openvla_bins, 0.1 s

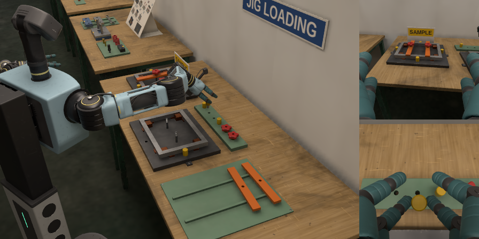R 140 -105 1700, 68 44 59, 37 48 -79, 31, tips 19 -23 131, 19 24 131, -19 16 133, -19 -17 133. L -594 -267 1774, 90 -16 41, 44 46 -77, 112, tips 19 66 131, 19 -66 131, -19 -66 131, -19 66 131. Base. Camera 966, -4 -84 -54

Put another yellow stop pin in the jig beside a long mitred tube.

110 134 120 128 128 128 70 128 128 128 128 128 128 128 128 128 128 128 128 128 128 128 128 128 128 255 128 128 128 128 128 128 128 128 128 128 128 128 128 128 128
